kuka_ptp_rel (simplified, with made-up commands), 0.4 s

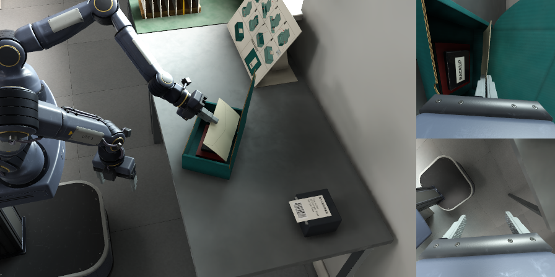R joints 28 19 22 130 -46 39 -30, 332 -260 892, 0 0 -100, 87 -49 0, 89. L joints 6 75 38 80 37 -27 -1, 685 -69 878, 73 -41 -54, 47 -26 84, 2. Torso joints 523. Base. Camera 357 -1038 2037, 19 60 -78, 97 -25 4

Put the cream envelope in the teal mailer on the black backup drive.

R: PTP_REL {A1 -0.04, A2 0.11, A3 -0.09, A4 0.05, A5 -0.19, A6 -0.13, A7 0.16}
L: PTP_REL {A1 -6.13, A2 0.50, A3 -10.49, A4 -4.54, A5 21.91, A6 5.25, A7 -12.32}
L: GRIP(0.0)
